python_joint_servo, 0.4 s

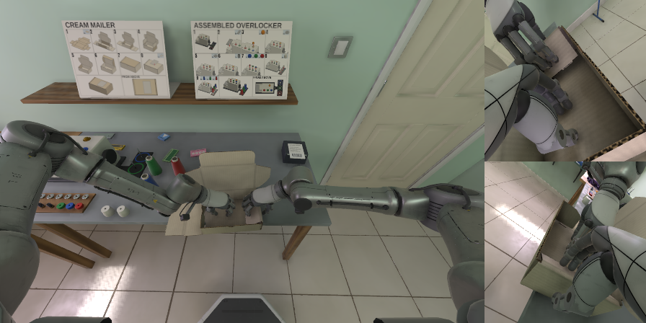R joints 46 52 -75 122 66 -39 -15, 463 -60 811, 0 10 -99, 2 99 10, 45, tips 14 24 133, 25 84 135, 6 86 135, -11 92 131. L joints 73 51 -121 112 1 -11 58, 477 88 779, 10 -1 -100, -10 99 -2, 32, tips 15 -27 134, 25 -74 135, 6 -75 135, -12 -75 131. Torso joints 747. Base. Head 0 46. Camera 134 1 1447, 69 0 -72, 0 -100 0
right.servo_j([0.796, 0.909, -1.303, 2.134, 1.158, -0.681, -0.257])
right.gripper.move(0.045)
right.move_thumb(0.014, 0.024, 0.133)
right.move_index(0.025, 0.084, 0.135)
right.move_middle(0.006, 0.086, 0.135)
right.move_ring(-0.011, 0.092, 0.131)
left.servo_j([1.269, 0.897, -2.108, 1.960, 0.020, -0.185, 1.009])
left.gripper.move(0.032)
left.move_thumb(0.015, -0.027, 0.134)
left.move_index(0.025, -0.074, 0.135)
left.move_middle(0.006, -0.075, 0.135)
left.move_ring(-0.012, -0.075, 0.131)
torso.move(0.747)
base.move(0.000, 0.000, 0.000)
head.move(0.002, 0.801)

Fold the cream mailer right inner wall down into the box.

right.servo_j([0.856, 0.883, -1.329, 2.075, 1.258, -0.702, -0.353])
right.move_thumb(0.014, 0.026, 0.134)
right.move_index(0.025, 0.085, 0.136)
right.move_middle(0.006, 0.087, 0.135)
right.move_ring(-0.011, 0.087, 0.131)
left.servo_j([1.248, 0.888, -2.105, 1.941, 0.012, -0.187, 1.002])
left.gripper.move(0.014)
left.move_thumb(0.016, -0.038, 0.132)
left.move_index(0.024, -0.069, 0.134)
left.move_middle(0.006, -0.071, 0.134)
left.move_ring(-0.012, -0.074, 0.131)
torso.move(0.746)
